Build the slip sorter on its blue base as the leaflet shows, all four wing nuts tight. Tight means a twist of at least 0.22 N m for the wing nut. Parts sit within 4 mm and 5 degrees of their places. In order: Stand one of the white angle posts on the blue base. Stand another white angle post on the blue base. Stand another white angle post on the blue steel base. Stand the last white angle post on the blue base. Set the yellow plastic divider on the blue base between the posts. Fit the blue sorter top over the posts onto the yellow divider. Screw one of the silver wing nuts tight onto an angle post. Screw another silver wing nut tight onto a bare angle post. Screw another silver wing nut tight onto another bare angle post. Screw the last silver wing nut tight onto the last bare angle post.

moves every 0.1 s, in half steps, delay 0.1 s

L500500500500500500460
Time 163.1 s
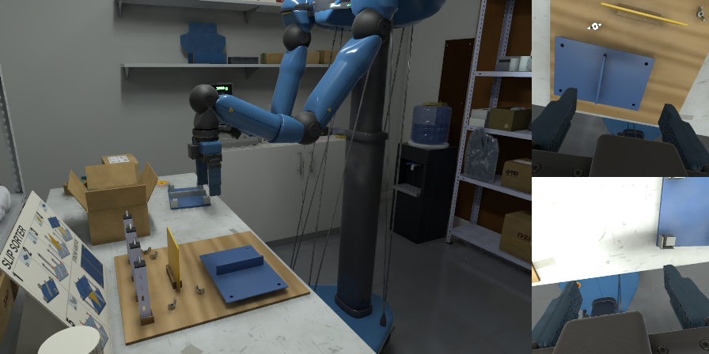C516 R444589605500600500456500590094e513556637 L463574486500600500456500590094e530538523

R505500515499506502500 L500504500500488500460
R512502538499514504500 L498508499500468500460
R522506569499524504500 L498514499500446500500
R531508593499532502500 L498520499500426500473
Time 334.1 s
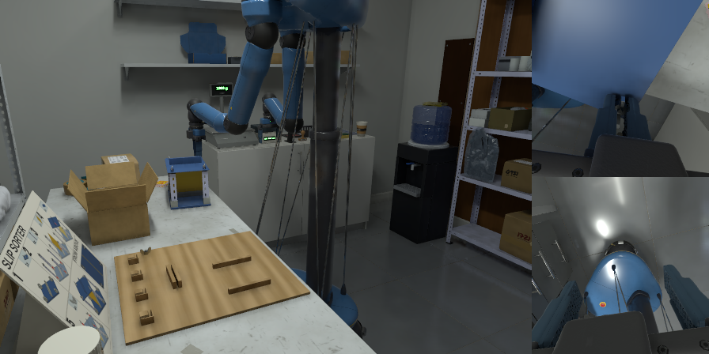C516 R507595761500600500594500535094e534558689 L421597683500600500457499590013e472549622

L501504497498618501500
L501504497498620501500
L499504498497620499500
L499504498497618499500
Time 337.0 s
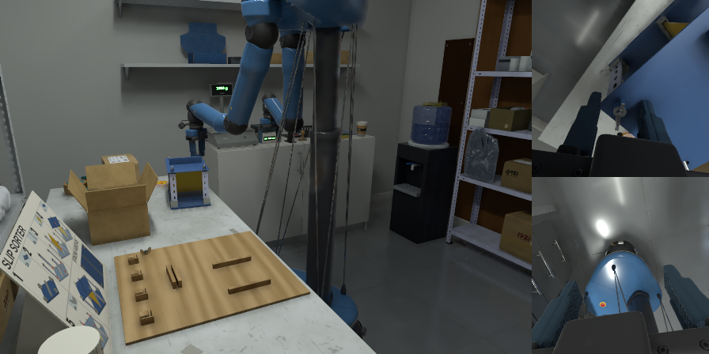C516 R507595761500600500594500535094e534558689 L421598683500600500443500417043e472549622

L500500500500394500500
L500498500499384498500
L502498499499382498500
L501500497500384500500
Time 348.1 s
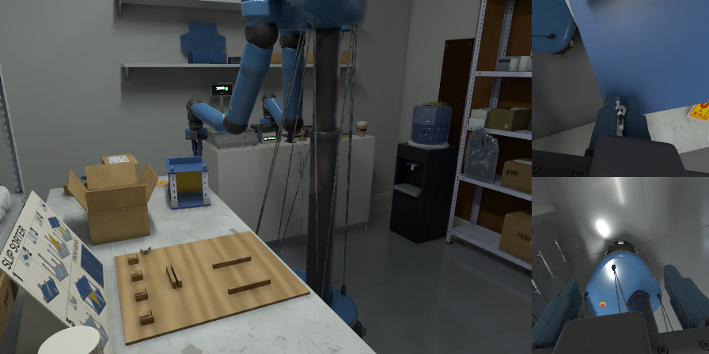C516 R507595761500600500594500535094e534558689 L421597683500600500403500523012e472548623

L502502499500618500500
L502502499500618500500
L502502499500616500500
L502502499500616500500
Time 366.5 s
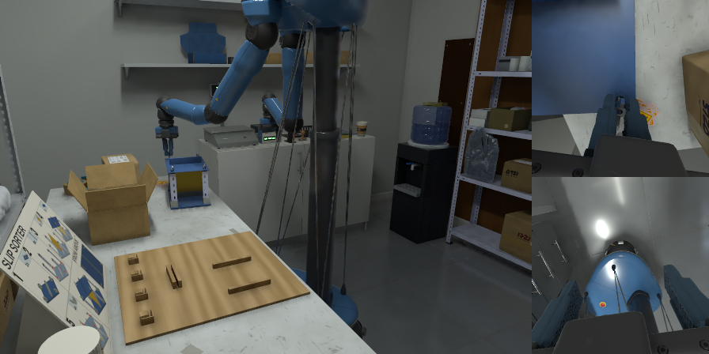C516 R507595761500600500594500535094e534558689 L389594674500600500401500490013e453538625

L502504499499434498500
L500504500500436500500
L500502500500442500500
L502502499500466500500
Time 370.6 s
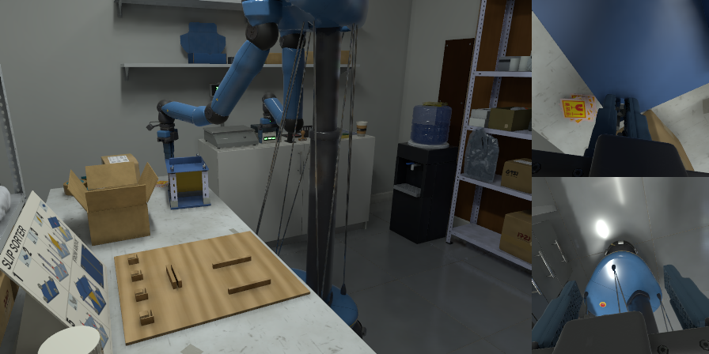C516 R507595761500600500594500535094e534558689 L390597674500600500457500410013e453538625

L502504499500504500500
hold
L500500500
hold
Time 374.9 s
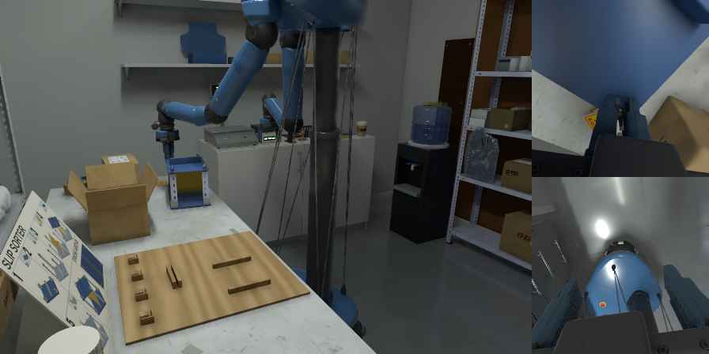C516 R507595761500600500594500535094e534558689 L389597674500600500426500432012e453538626

hold
hold
L502498499
L502496499
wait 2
L502496499500532500500
L502496499500566500500
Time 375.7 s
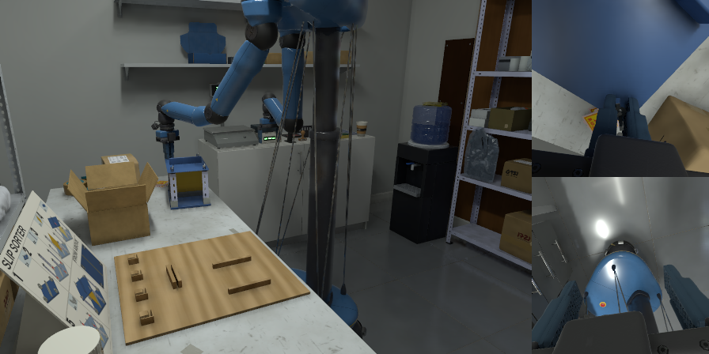C516 R507595761500600500594500535094e534558689 L389597674500600500424500435012e453538625

L502498499500590500500
L502498499500608500500
L502498499500616500500
L502498499500616500500
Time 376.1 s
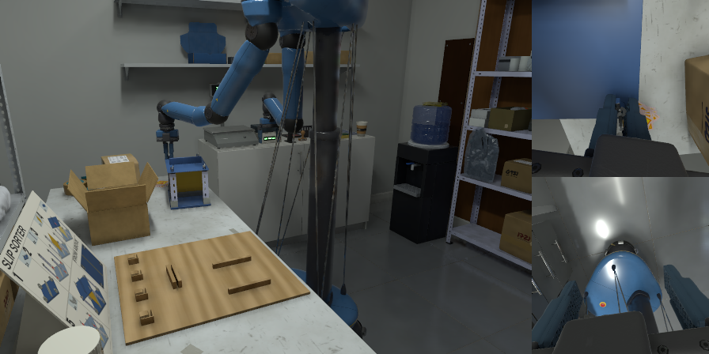C516 R507595761500600500594500535094e534558689 L389598674500600500400500502012e453538625

L502498499500616500500
L502498499500618500500
L502498499500618500500
L502498499500616500500
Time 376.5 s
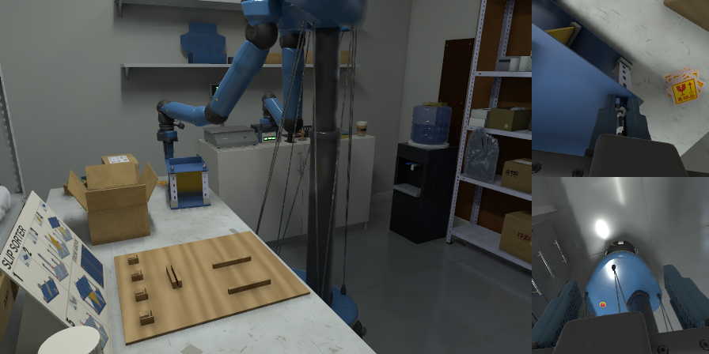C516 R507595761500600500594500535094e534558689 L389598674500600500439500579012e453538625

L502498499500616500500
L502498499500618500500
L502498499498618501500
L502498499498618501500
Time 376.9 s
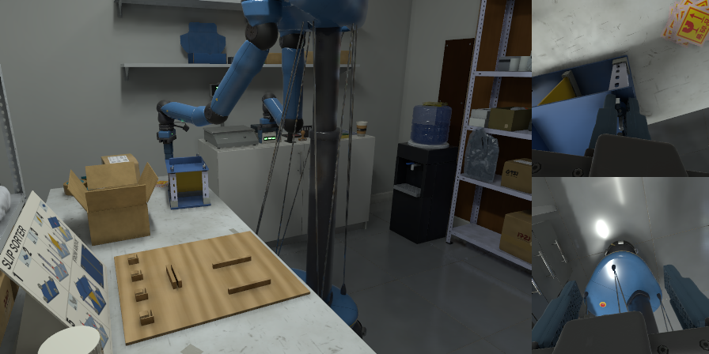C516 R507595761500600500594500534094e534558689 L389598674500600500523500597012e453538625

L502498499500618500500
L502498499500618500500
L502498499500618500500
L502498499500616500500
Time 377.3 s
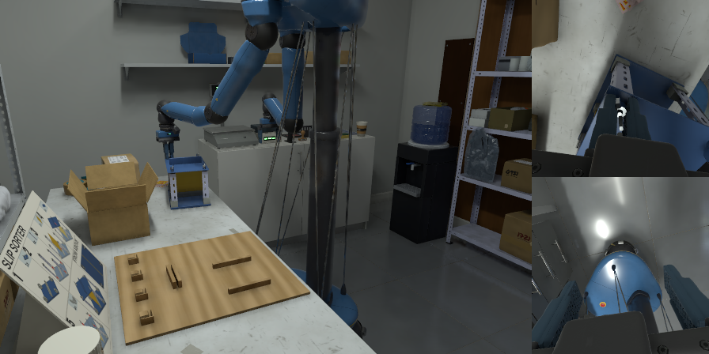C516 R507595761500600500594500535094e534558689 L389598674500600500591500542012e453538626

L502500499500616500500
L501500497500618500500
L501500497500618500500
L501500497500616500500
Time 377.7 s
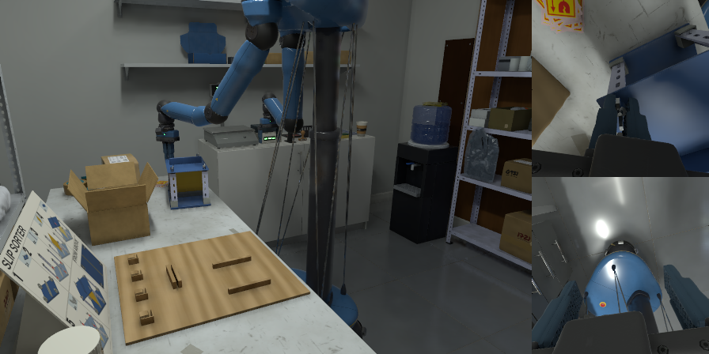C516 R507595761500600500594500534094e534558689 L389598674500600500590500455012e453538626

L502500499500616500500
L502500499500618500500
L502500499500618500500
L502500499500614500500
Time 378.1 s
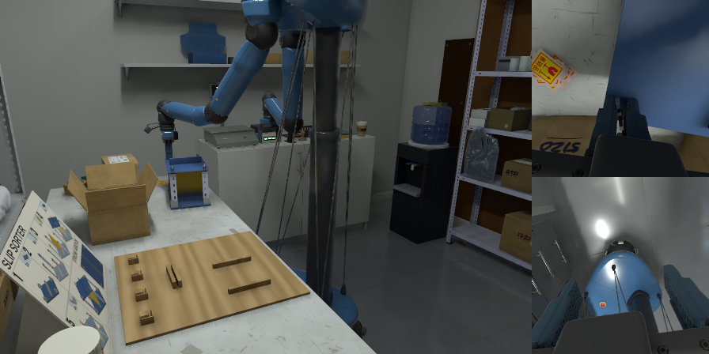C516 R507595761500600500594500535094e534558689 L389598674500600500521500402012e453538626

L502500499500598500500
L502500499500576500531
L502500499500544500500
hold
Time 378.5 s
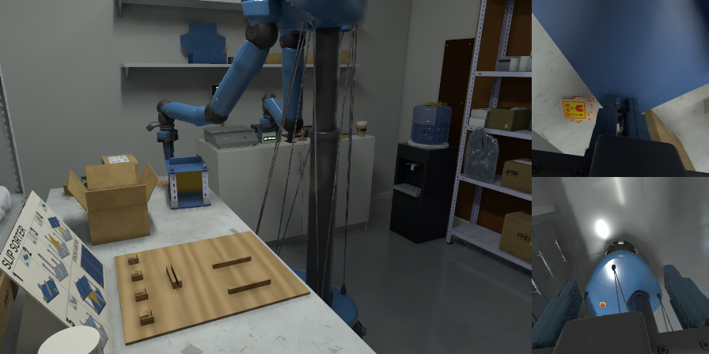C516 R507595761500600500594500535094e534558689 L389598674500600500457500410012e453538626

hold
hold
hold
hold
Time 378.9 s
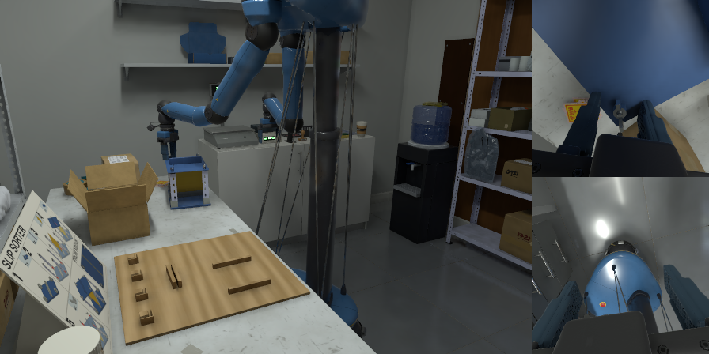C516 R507595761500600500594500535094e534558689 L390598674500600500454500411043e453538625

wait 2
L500498500500470500500
L500498500500436500500
L500500500500410500500
L500500500500392500500
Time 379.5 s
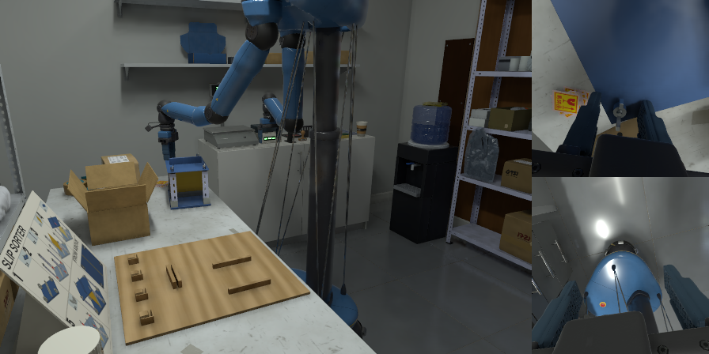C516 R507595761500600500594500535094e534558689 L390598674500600500485500401043e453538626

L499500498500384500500
L499498498500382500500
L500498500500384500500
L500498500500384500500
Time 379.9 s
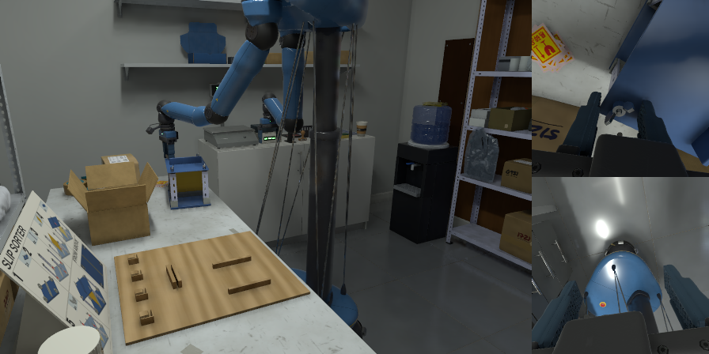C516 R507595761500600500594500535094e534558689 L389598674500600500567500426043e453538625

L500500500500382500500
L502500499500382500500
L502500499500384500500
L500498500499384498500
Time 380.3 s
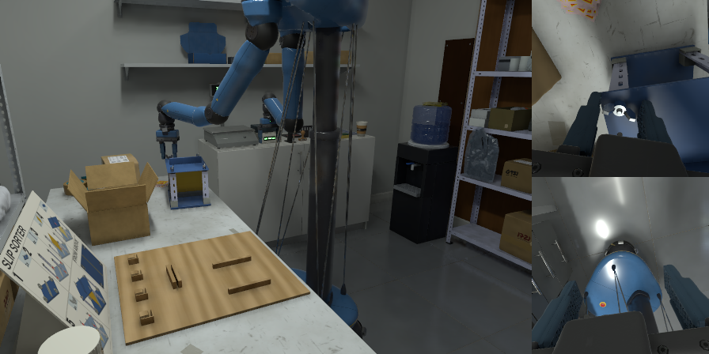C516 R507595761500600500594500535094e534558689 L389598674500600500600500506043e453539625

L500498500499382498500
L500498500500382500500
L500500500500384500500
L500500500500384500500
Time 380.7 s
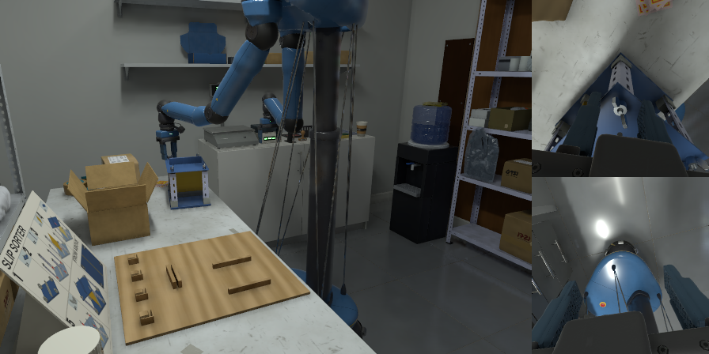C516 R507595761500600500594500535094e534558689 L389597674500600500558500581043e453538626

L500498500500382500500
L500498500500382500500
L500498500500382500500
L500498500500384500500
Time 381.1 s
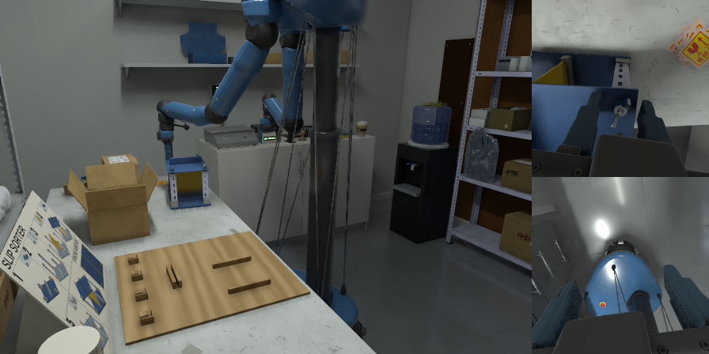C516 R507595761500600500594500535094e534558689 L389597674500600500472500596043e453538626

L500498500500384500500
L500500500500382500500
L500500500500382500500
L500498500500382500500
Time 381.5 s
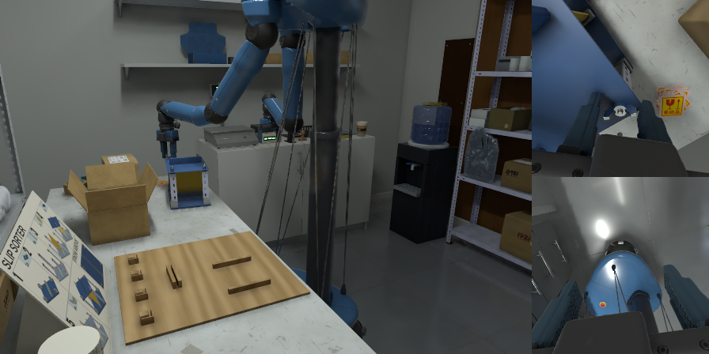C516 R507595761500600500594500535094e534558689 L389597674500600500408500539043e453538626

L500498500500384500500
L502500499500386500500
L502500499500402500500
L500498500500424500460
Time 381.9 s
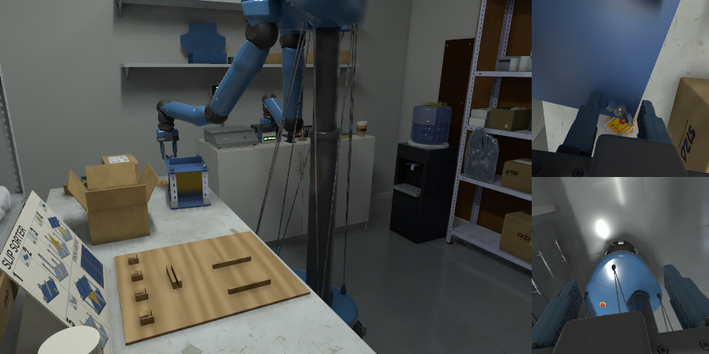C516 R507595761500600500594500535094e534558689 L389597674500600500411501455043e453538625

L500498500500458500460
L500500500498486501460
hold
L500500500500500500460
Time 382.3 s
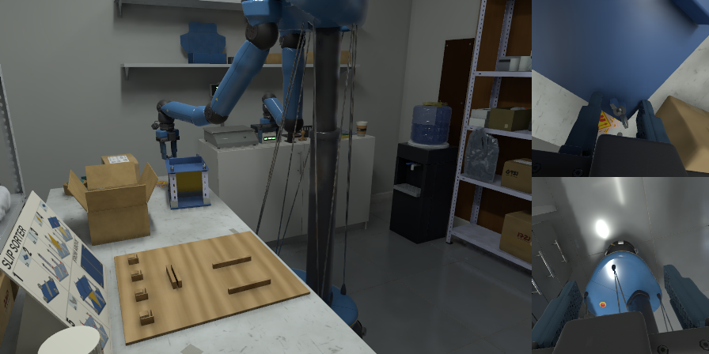C516 R507595761500600500594500535094e534558689 L389597674500600500426500432034e453538626

hold
hold
hold
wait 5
L500500500500532500500
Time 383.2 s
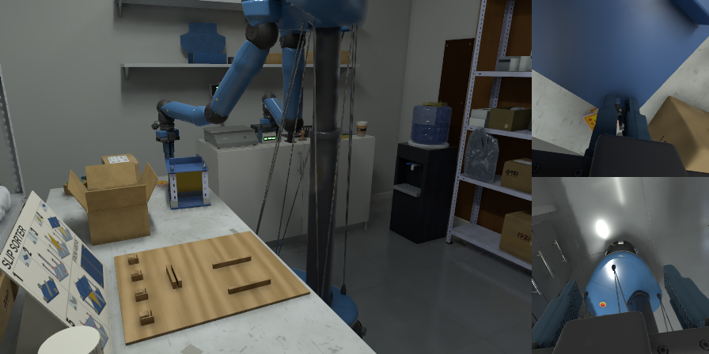C516 R507595761500600500594500535094e534558689 L389597674500600500426500432012e453538626

L500500500500566500500
L500500500500590500500
L500500500500608500500
L500500500500616500500
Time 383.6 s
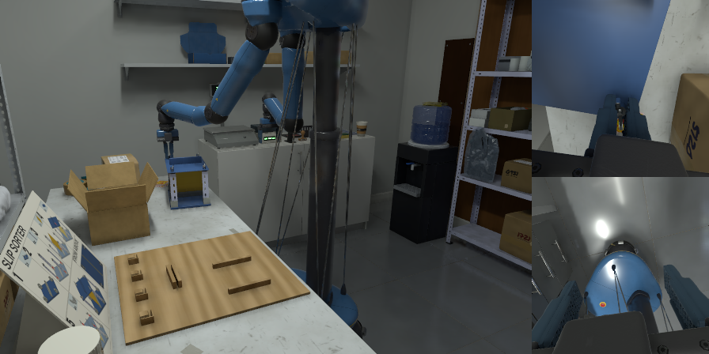C516 R507595761500600500594500535094e534558689 L389597674500600500402500480012e453538626

L500502500500616500500
L500502500500616500500
L502502499500618500500
L502502499500618500500
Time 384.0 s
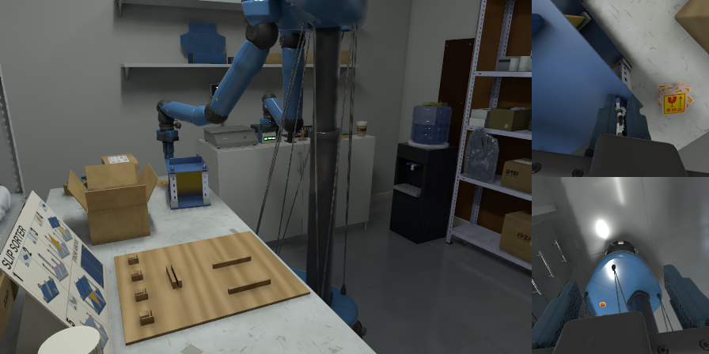C516 R507595761500600500594500535094e534558689 L389597674500600500423500563012e453538626

L502502499500616500500
L502502499500618500500
L504502498500618500500
L504502498500616500500
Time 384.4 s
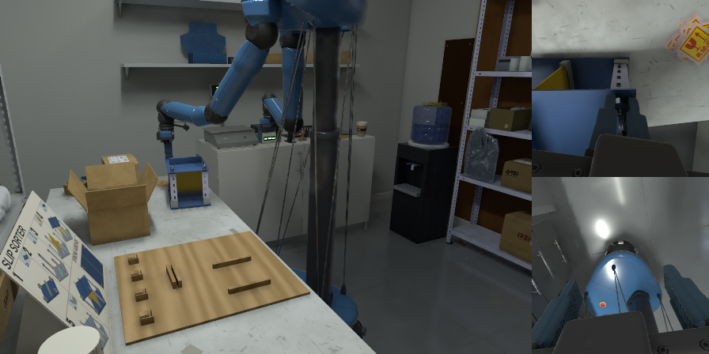C516 R507595761500600500594500534094e534558689 L389597674500600501502499600012e453538625

L504502498498618501500
L504502498498618501500
L504502498498618501500
L503502496498618501500
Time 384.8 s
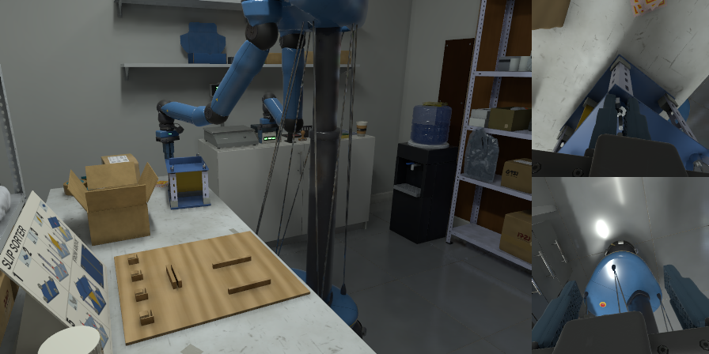C516 R507595761500600500594500534094e534558689 L389597674500600501579500561012e453538625

L503502496498616501500
L501502497498616501500
L501502497498618501500
L500502496498618501500
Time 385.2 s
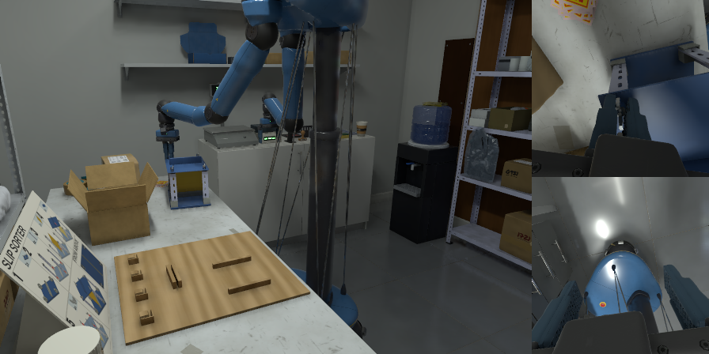C516 R507595761500600500594500534094e534558689 L389597674500600501597500477012e453538625

L500504496498616501500
L498504496498616501500
L499504498498618501500
L499504498501618502500
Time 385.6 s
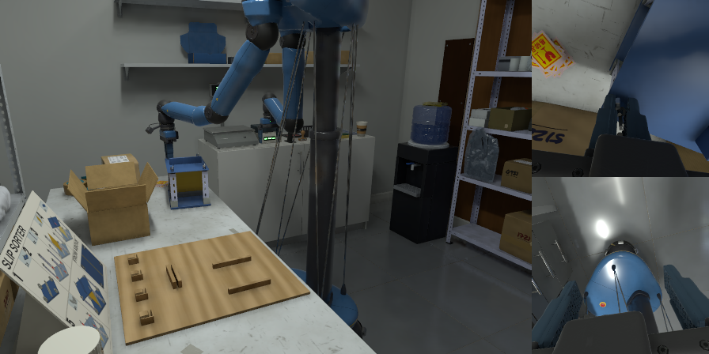C516 R507595761500600500594500535094e534558689 L390597674500600500543500410012e453538626

L499504498500614500500
L499504498500596500500
L497504499501576502531
L497504499501544502500
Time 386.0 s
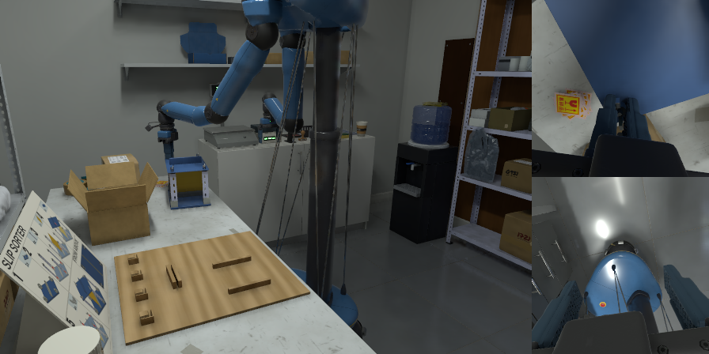C516 R507595761500600500594500535094e534558689 L390597674500600500466500406012e453538626

hold
L500502500500502500500
L500500500
hold
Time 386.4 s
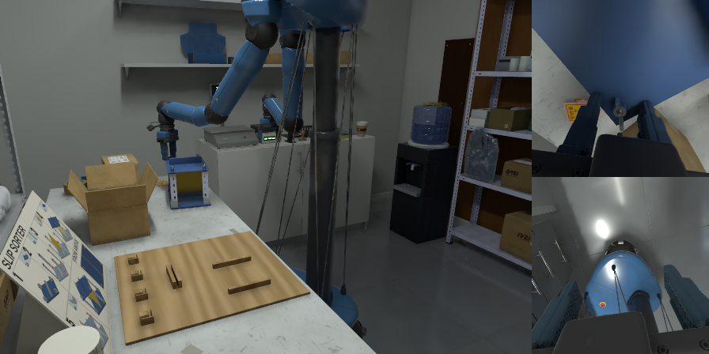C516 R507595761500600500594500535094e534558689 L389598674500600500454500411043e453538625

hold
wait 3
L500500500500468500500
L500500500500434500500
L500500500500410500500
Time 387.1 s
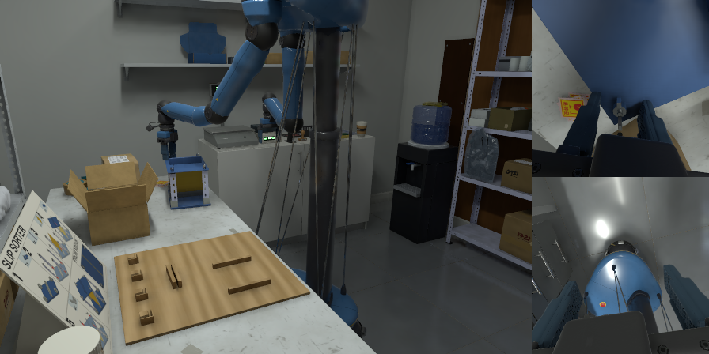C516 R507595761500600500594500535094e534558689 L389598674500600500470500405043e453538625

L502498499500392500500
L502498499500384500500
L500498500500384500500
L500500500500384500500
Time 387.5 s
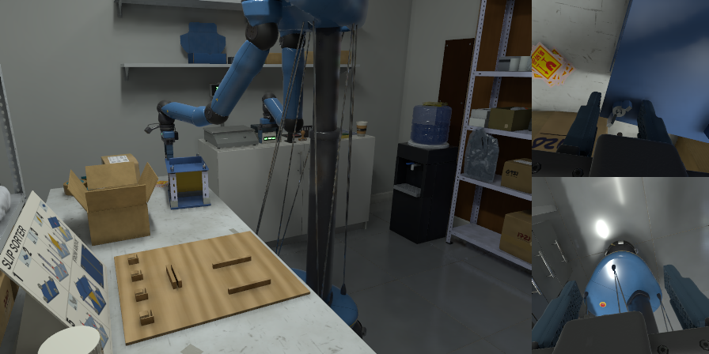C516 R507595761500600500594500535094e534558689 L389598674500600500549500413043e453538625

L500500500500382500500
L500500500500382500500
L500498500500384500500
L500498500500384500500
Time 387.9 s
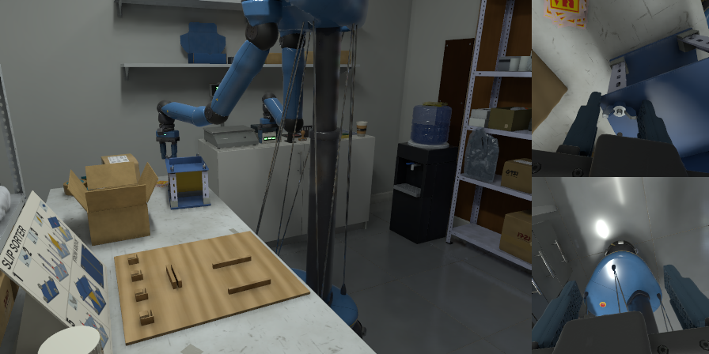C516 R507595761500600500594500535094e534558689 L389598674500600500599500484043e453538625

L500498500500386500500
L500498500500402500500
L500500500500424500460
L500500500502456499460
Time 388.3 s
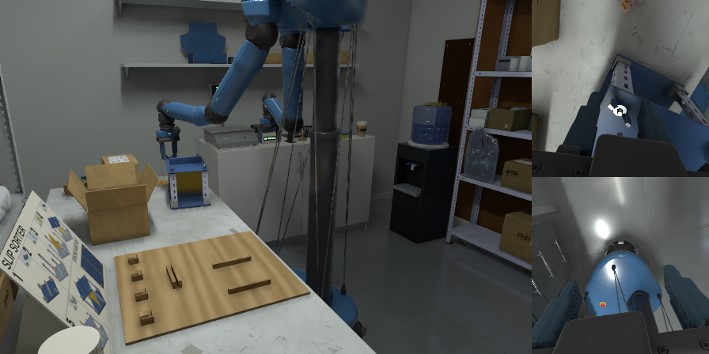C516 R507595761500600500594500535094e534558689 L389598674500600500581500558043e453538626

L500500500502484499460
L502500499500498500500
L502498499500500500468
hold
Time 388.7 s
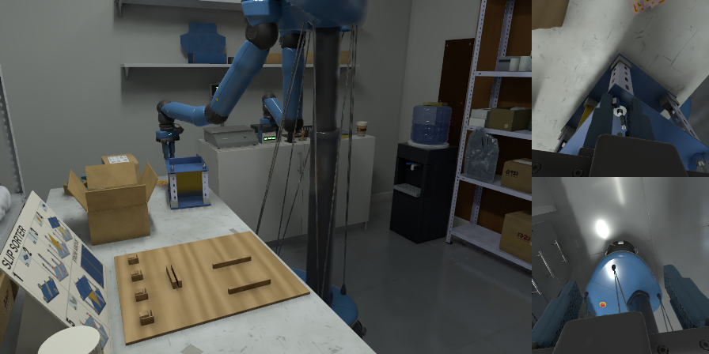C516 R507595761500600500594500535094e534558689 L389598674500600500573500569013e453538625

hold
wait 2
L500500500500530500500
L500500500500562500500
L500500500500588500500
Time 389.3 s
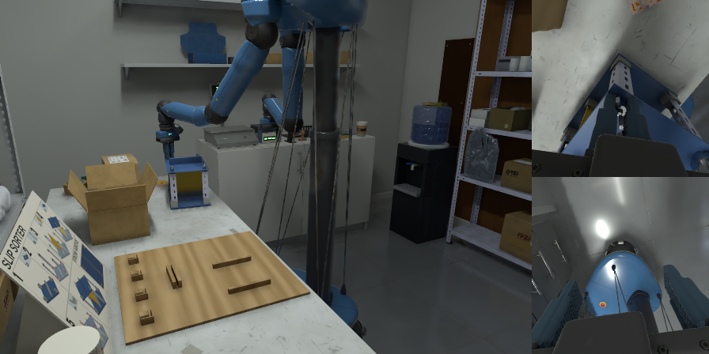C516 R507595761500600500594500535094e534558689 L389598674500600500579500562012e453538625

L500500500500604500500
L500500500500596500500
L500502500500576500500
L500502500500544500500
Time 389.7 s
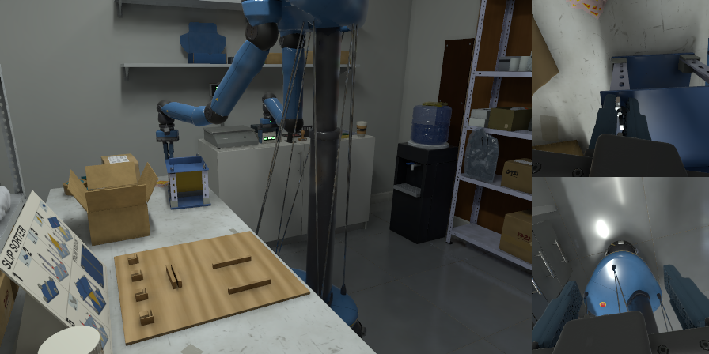C516 R507595761500600500594500535094e534558689 L389598674500600500600500498012e453538626

hold
hold
L500502500500470500516
L500502500500442500531
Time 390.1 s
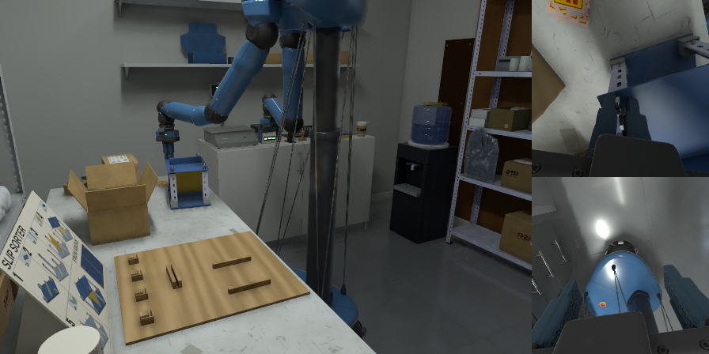C516 R507595761500600500594500535094e534558689 L389598674500600500598500479012e453538626

L500500500500456500500
hold
L500500500500496500500
hold
